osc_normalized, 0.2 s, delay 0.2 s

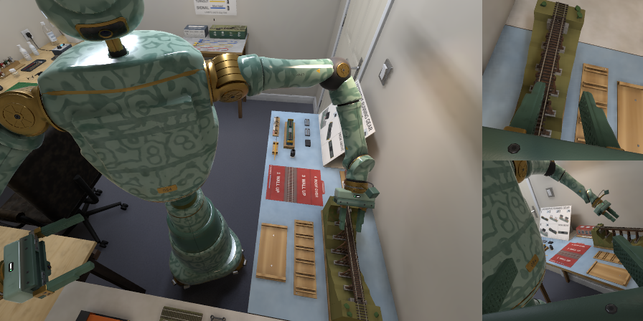R 321 -155 1258, -32 95 -7, 95 31 -5, 110. L 365 547 1016, 66 -28 -69, -40 -92 -1, 40. Base. Camera 580 146 1726, -63 14 -76, 25 97 -3

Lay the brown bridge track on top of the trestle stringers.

[0.000, 0.000, 0.000, 0.000, 0.000, 0.000, -1.00, -0.005, 0.001, 0.001, 0.006, 0.002, 0.001, 0.27, 0.000, 0.000, 0.000]
